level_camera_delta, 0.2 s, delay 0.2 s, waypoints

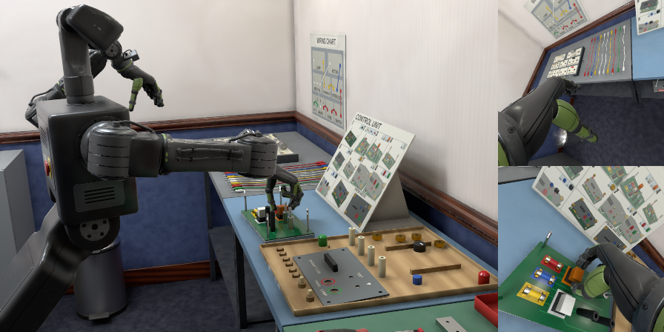R 75 525 1574, 0 100 -1, 97 1 26, 36, tips 15 21 124, 24 72 125, 6 72 125, -10 41 62, -22 39 56. L -350 258 1868, 0 100 -1, -70 -1 -71, 96, tips 15 12 123, 21 -106 124, 4 -106 125, -13 -107 122, -28 -104 102. Base. Camera 579, -1 25 97, 100 5 0

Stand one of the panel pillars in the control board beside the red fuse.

R530460480500500501492t500504500i500496500m500496500r500499504l501500504 L500500499500500500500 B500500500
